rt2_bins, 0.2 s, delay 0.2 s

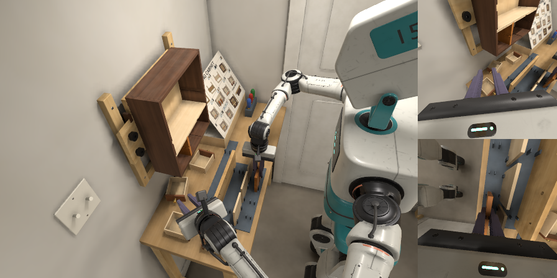R 398 -76 79, 0 0 -100, 100 2 0, 12. L 553 270 308, 68 -50 -53, -60 -80 0, 28. Base. Camera 239 642 1040, 33 -63 -70, -93 -36 -11

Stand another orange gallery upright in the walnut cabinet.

0 128 128 138 128 128 128 255 128 128 128 128 128 128 200 128 128 128
